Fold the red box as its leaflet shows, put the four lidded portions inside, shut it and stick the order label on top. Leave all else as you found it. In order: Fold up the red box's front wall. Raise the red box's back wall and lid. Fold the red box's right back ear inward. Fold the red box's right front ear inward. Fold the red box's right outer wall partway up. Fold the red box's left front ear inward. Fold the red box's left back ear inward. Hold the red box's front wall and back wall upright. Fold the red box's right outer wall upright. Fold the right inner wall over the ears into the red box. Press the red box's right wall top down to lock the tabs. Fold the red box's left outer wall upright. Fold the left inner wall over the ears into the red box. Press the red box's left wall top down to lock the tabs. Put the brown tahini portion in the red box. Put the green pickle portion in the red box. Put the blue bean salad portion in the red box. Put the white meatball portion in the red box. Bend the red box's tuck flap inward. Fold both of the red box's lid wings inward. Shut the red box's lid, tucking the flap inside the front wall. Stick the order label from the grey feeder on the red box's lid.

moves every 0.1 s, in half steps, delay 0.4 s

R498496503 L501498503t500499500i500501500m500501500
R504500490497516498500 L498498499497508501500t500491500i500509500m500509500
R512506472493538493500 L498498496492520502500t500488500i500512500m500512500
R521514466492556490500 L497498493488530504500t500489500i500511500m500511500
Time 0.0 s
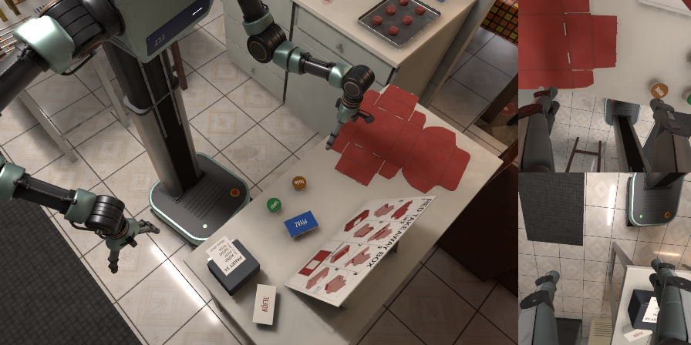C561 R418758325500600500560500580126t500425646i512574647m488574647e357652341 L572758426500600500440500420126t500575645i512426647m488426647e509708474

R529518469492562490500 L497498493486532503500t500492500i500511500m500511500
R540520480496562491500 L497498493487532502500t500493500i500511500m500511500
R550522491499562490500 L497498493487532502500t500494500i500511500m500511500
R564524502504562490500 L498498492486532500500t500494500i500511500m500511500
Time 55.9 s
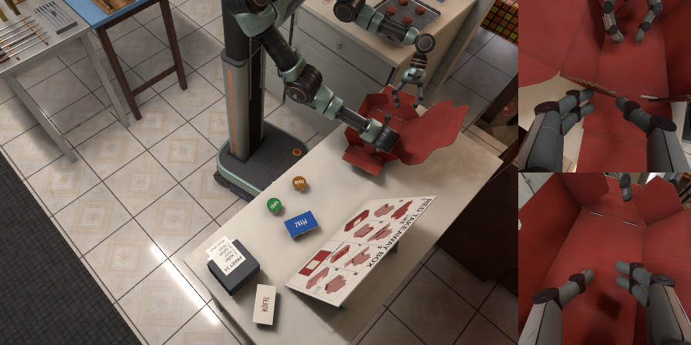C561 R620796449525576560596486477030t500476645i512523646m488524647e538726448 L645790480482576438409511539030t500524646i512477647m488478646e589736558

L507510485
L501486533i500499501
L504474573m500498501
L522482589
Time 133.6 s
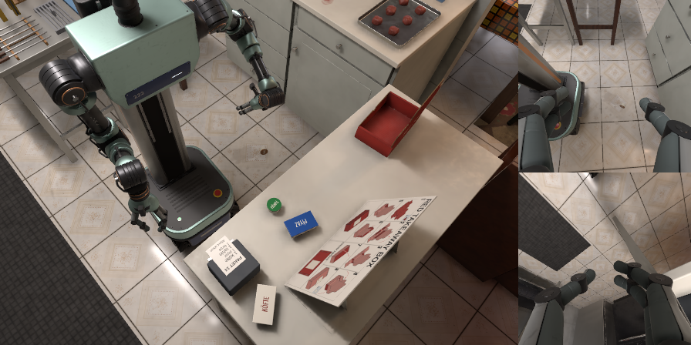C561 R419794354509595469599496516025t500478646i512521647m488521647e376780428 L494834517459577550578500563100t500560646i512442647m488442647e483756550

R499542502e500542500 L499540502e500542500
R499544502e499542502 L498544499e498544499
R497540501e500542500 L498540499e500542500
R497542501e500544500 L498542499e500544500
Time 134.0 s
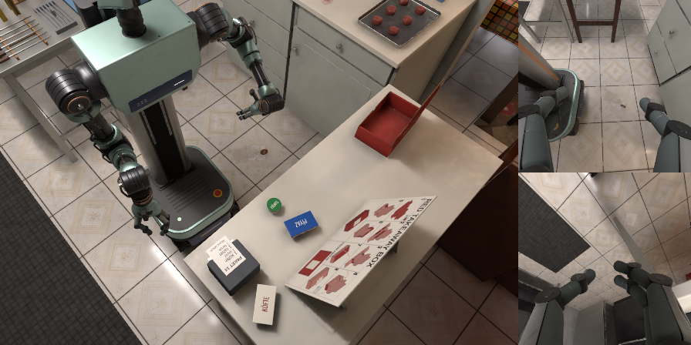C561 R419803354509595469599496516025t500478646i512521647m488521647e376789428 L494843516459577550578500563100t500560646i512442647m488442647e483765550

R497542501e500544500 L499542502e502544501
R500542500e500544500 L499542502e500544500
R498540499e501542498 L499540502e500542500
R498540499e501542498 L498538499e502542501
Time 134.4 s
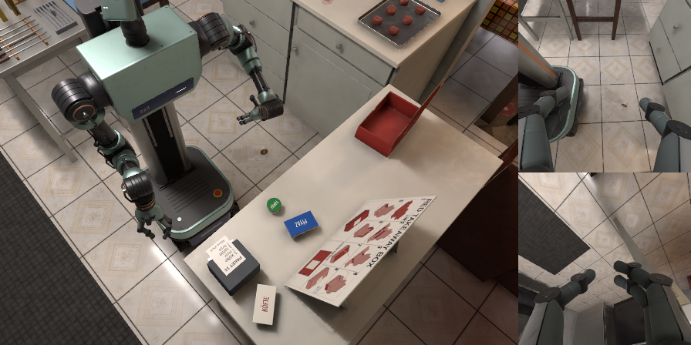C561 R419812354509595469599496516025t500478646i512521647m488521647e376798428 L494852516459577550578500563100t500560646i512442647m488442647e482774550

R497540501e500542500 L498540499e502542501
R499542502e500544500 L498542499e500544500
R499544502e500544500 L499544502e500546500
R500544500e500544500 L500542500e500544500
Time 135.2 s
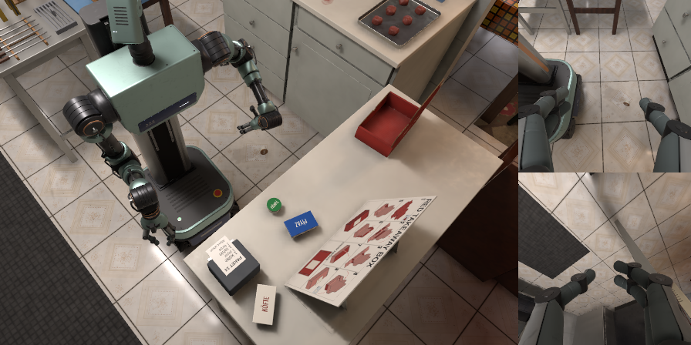C561 R419830354509595470599496516025t500478646i512521647m488521647e376816428 L494870516459577550578500563100t500560646i512442647m488442647e483792550

R500518500e504526498 L500518500e507520504
R500508500e501512498 L500508500e502510501
hold
hold
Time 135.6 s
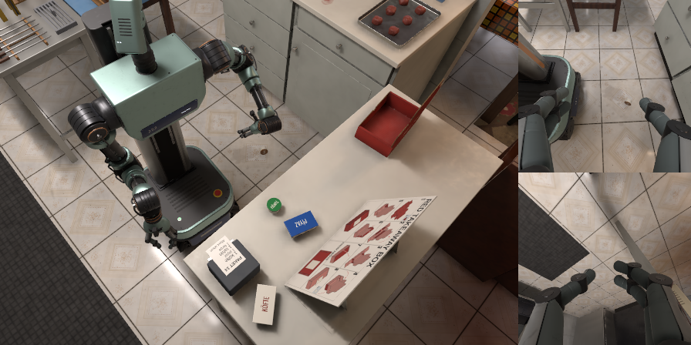C561 R419838354509595469599496516025t500478646i512521647m488521647e376825428 L494878516460577550578500563100t500560646i512442647m488442647e483800550

hold
R498502499 L500502500
R498506499 L500506500
R497512501e500514500 L498512499e500514500
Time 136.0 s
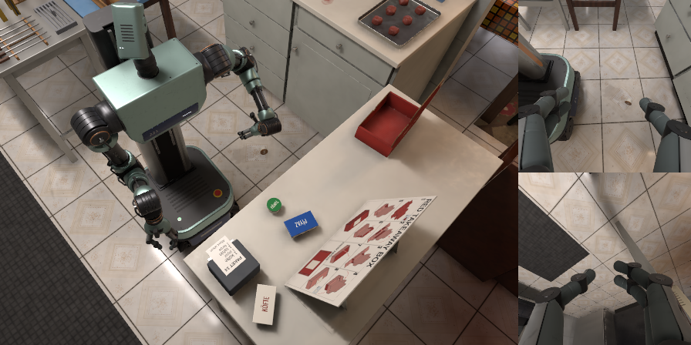C561 R419841354509595470599496516025t500478646i512521647m488521647e377829427 L494881517460577550578500563100t500560646i512442647m488442647e484803551

R497520501e502524501 L498518499e502522501
R500528500e503532499 L499526502e503528502
R500534500e501534498 L499534502e502534501
R500540500e500542500 L499542502e498542499
R497548501e496544502 L498548499e495548497
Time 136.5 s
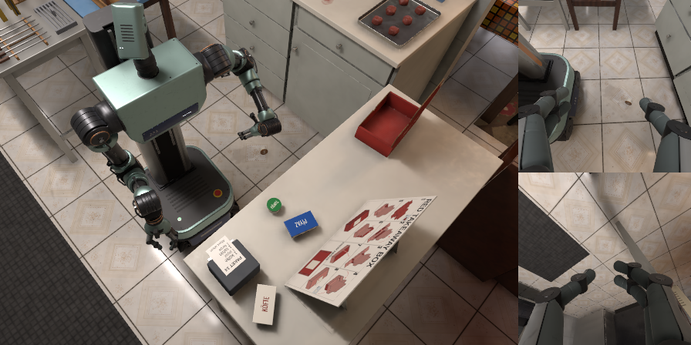C561 R419842354509595469599496516025t500478646i512521647m488521647e376829428 L494882516460577550578500563100t500560646i512442647m488442647e483804550

R498554499e494544506 L498552499e493552493
R497552501e495544504 L498550499e493550496
R499548502e499544502 L500546500e497548498
R500542500e500544500 L500542500e500542500
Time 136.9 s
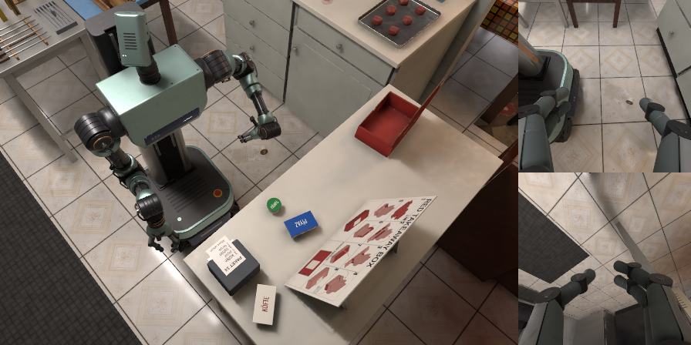C561 R419849354509595470599496516025t500478646i512521647m488521647e377837428 L494890517459577550578500563100t500560646i512442647m488442647e484811551

R500542500e500544500 L500542500e500542500
R498542499e498544499 L500542500e500544500
R497538501e500542500 L498538499e502540501
R497542501e500542500 L497540501e500542500
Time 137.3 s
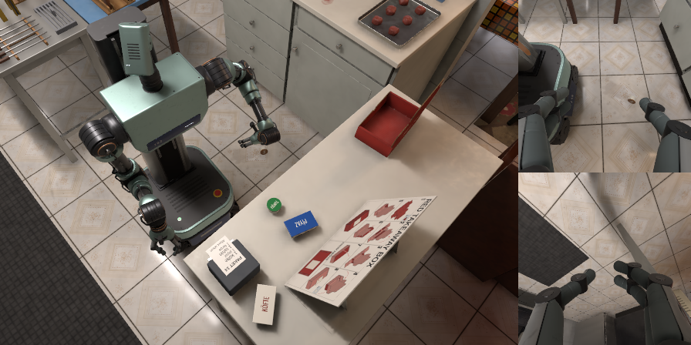C561 R419860354509595469599496516025t500478646i512521647m488521647e376846428 L494900516459577550578500563100t500560646i512442647m488442647e483821550

R500542500e500544500 L499542502e502542501
R500542500e500542500 L500542500e500544500
R500542500e500542500 L500542500e500544500
R497540501e500542500 L498540499e500542500
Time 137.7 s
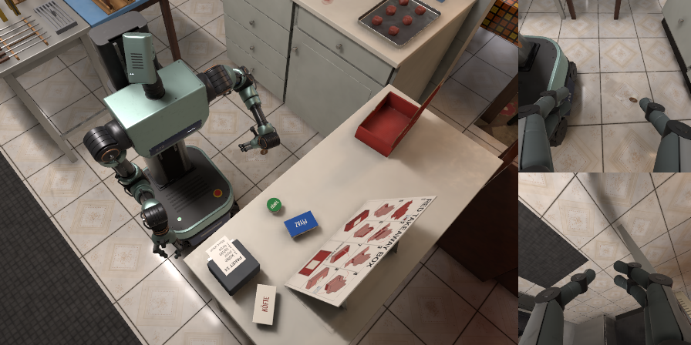C561 R419869354509595469599496516025t500478646i512521647m488521647e376855428 L494909516459577550578500563100t500560646i512442647m488442647e483830550

R497538501e501542498 L500538500e502540501
R498542499e500542500 L500542500e500542500
R500544500e500544500 L499544502e498544499
R500542500e500542500 L498540499e500542500
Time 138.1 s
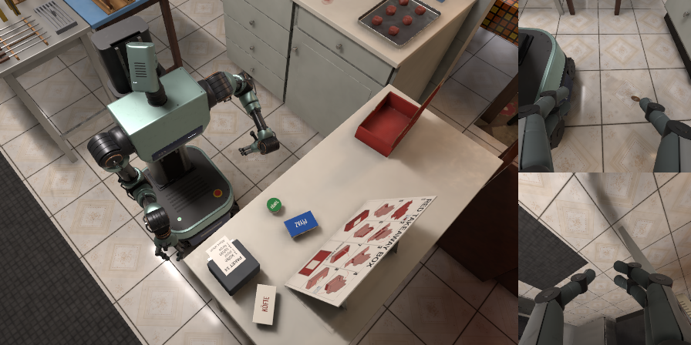C561 R419878354509595469599496516025t500478646i512521647m488521647e376864428 L494918516459577550578500563100t500560646i512442647m488442647e482839550

R499540502e500542500 L498538499e502542501
R498540499e501544498 L500540500e502542501
R498542499e500544500 L499542502e500542500
R500544500e499544502 L499544502e498544499
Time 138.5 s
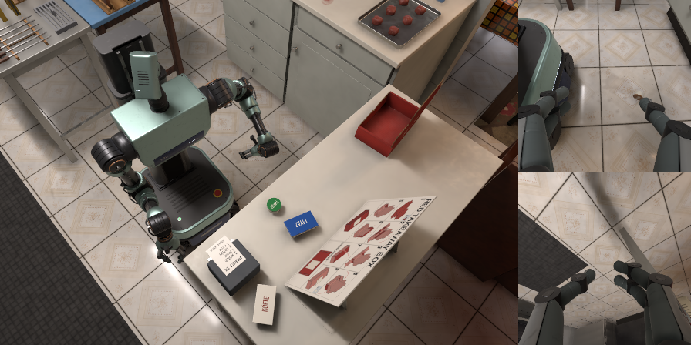C561 R419887354509595469599496516025t500478646i512521647m488521647e376872428 L494927517459577550578500563100t500560646i512442647m488442647e482848550

R499542502e499542502 L498542499e500544500
R499542502e500544500 L500542500e500544500
R498542499e500544500 L500542500e500544500
R498544499e500544500 L500542500e500544500
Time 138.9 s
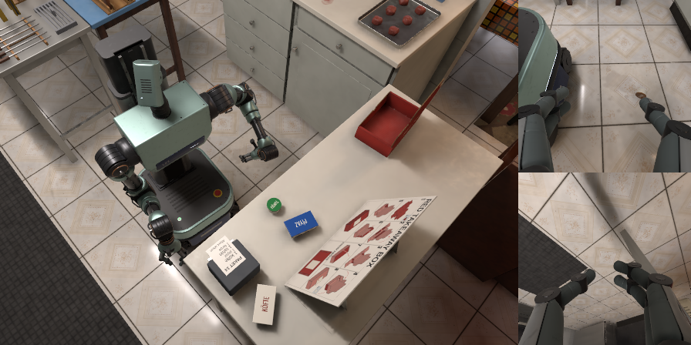C561 R419896354509595469599496516025t500478646i512521647m488521647e376881428 L494936517460577550578500563100t500560646i512442647m488442647e483857550

R500540500e500542500 L498540499e502542501
R500542500e500544500 L500540500e500542500
R500544500e500544500 L500542500e500544500
R498542499e500544500 L500542500e500544500
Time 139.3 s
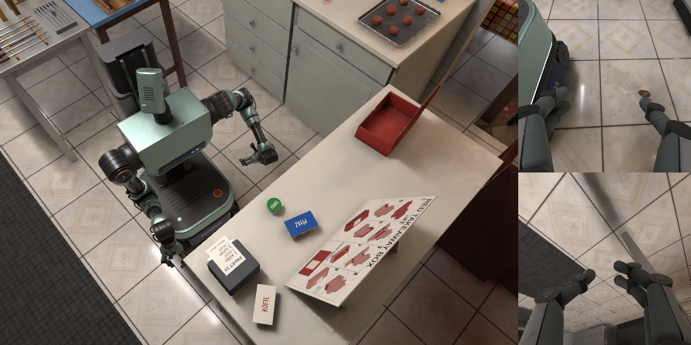C561 R419905354509595469599496516025t500478646i512521647m488521647e376891428 L494945517459577550578500563100t500560646i512442647m488442647e482866550

R499540502e500544500 L500542500e500542500
R500540500e500542500 L500540500e500542500
R500542500e500542500 L500540500e500542500
R498538499e501542498 L498536499e502540501
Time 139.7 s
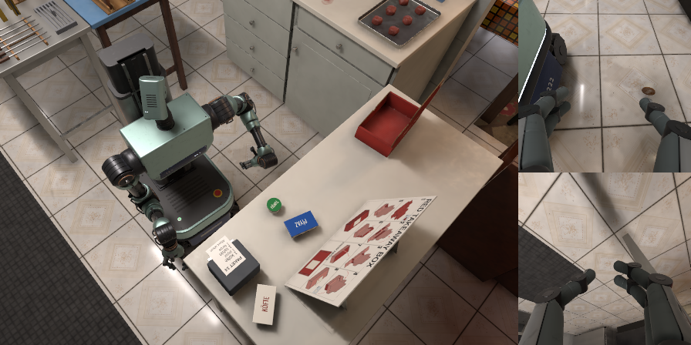C561 R419914354509595469599496516025t500478646i512521647m488521647e376899428 L494954517459577550578500563100t500560646i512442647m488442647e483875550

R497532501e505544496 L498532499e506536506
R499524502e506538494 L499524502e509528508
R500516500e504524498 L499516502e505518503
R500508500e501510498 L500508500e502510501
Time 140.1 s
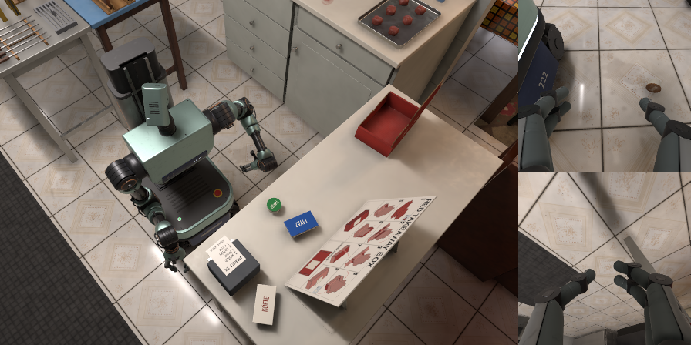C561 R419922354509595469599496516025t500478646i512521647m488521647e376908428 L494962517459577550578500563100t500560646i512442647m488442647e483884550

hold
hold
hold
L516518527506510501500t500490500i500508500m500507500
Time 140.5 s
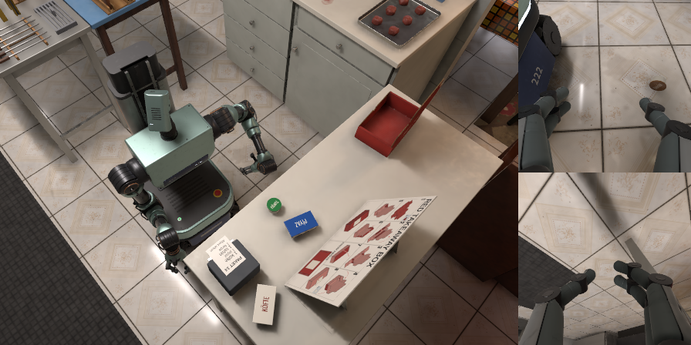C561 R419928354509595469599496516025t500478646i512521647m488521647e377916427 L494968517460577550578500563100t500560646i512442647m488442647e484890551

L534534554511522505500t500496500i500501500m500501500
L540542568513528506500t500494500i500503500m500503500
L540540568513528506500t500496500i500505500m500504500
L540540568513528506500t500494500i500505500m500504500
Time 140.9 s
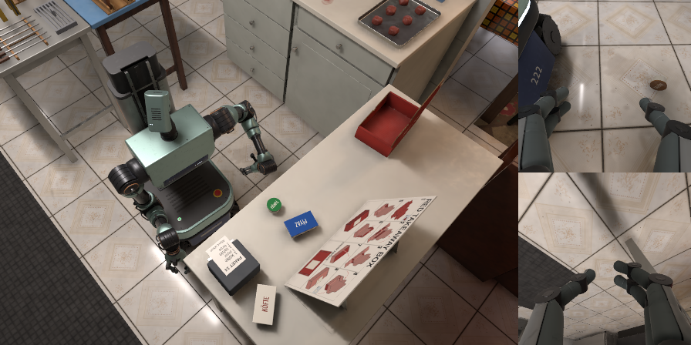C561 R419928354509595470599496516025t500478646i512521647m488521647e377916427 L494969517460577550578500563100t500559646i512442647m488443647e484890551

L540542568513528506500t500499500i500505500m500504500
L540542568514528504500t500499500i500505500m500504500
L540542568514528504500m500504500
L542542569514528504500t500498500
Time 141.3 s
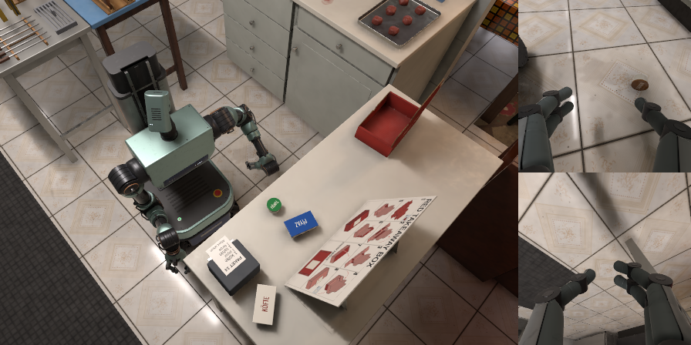C561 R419928354509595469599496516025t500478646i512521647m488521647e377916428 L503977531467569564588499547086t500551646i512448647m488448647e482894548

L538538564511526505500t500501500m500501500
L525522539508518503500t500496500i500505500m500504500
L509508515t500498500i500501500m500501500
Lt500496500i500502500m500503500
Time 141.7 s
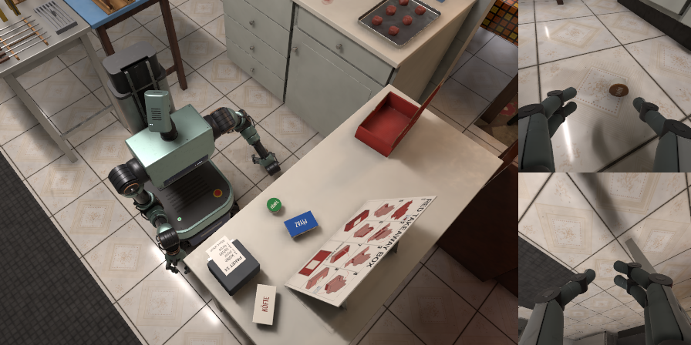C561 R419928354509595469599496516025t500478646i512521647m488521647e377916428 L512986546478561576596500529080t500550646i512453647m488452647e480898543

Lt500500499i500498500m500499500
L499502502t500498500i500501500m500501500
L499516509i500503500m500502500
L500532519503500499500t500499500i500501500m500501500
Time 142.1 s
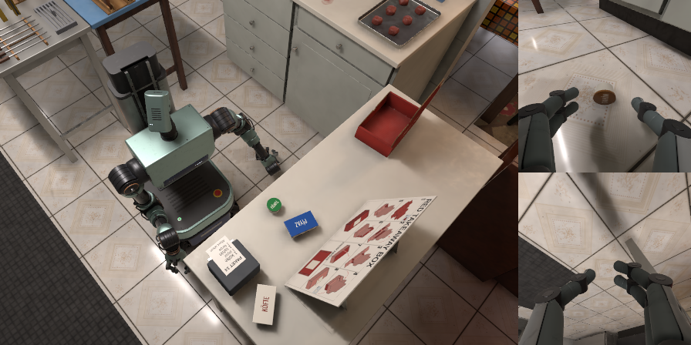C561 R419928354509595469599496516025t500478646i512521647m488521647e377916428 L516990553484557581598500519075t500547646i512456647m488454647e480901539

L499538525504498500500
L498540527504498500500i500499500
L499536525504498500500
L500532523504500500500
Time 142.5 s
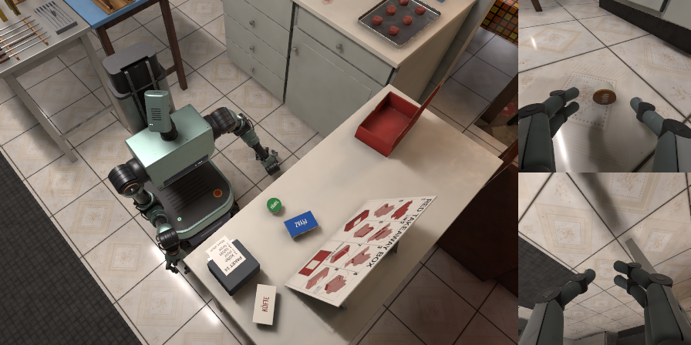C561 R419928354509595469599496516025t500478646i512521647m488521647e377916428 L516993554484557581598500519072t500546646i512457647m488455647e480902539

L497528524
L494522525
L494518525
L496516521
